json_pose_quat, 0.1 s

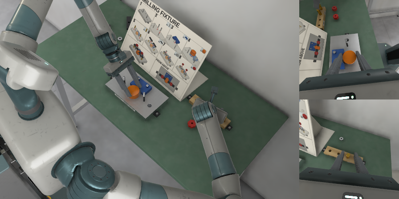R 693 -168 930, 62 21 -76, 32 -95 0, 40. L 487 131 912, 9 -56 -82, -99 -17 1, 55. Camera 3 -549 2124, 35 41 -84, 78 -63 2
{"right": {"position": [0.693, -0.168, 0.930], "rotation": [0.055, -0.925, -0.153, -0.343], "gripper": 0.040}, "left": {"position": [0.487, 0.131, 0.912], "rotation": [0.193, 0.731, -0.615, 0.225], "gripper": 0.055}}

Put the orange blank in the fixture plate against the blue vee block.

{"left": {"position": [0.496, 0.132, 0.912], "rotation": [0.193, 0.731, -0.614, 0.225], "gripper": 0.045}}
